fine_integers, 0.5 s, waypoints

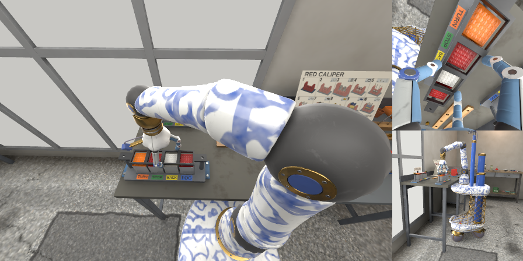R 285 279 979, 0 0 -100, 100 -2 0, 91, tips 0 -43 148, 52 29 146, -51 29 146. Base. Head 0 50. Camera 17 151 1440, 64 0 -77, 0 -100 0
28472,27865,97919,22465,21932,-24,9132,0,-4270,14773,5175,2924,14645,-5090,2950,14623,0,0,0,24,8741

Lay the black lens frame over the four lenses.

28472,27865,96319,22401,21877,116,7550,0,-3555,14671,5282,2625,14647,-5162,2597,14620,-10,-23,-2,26,8742
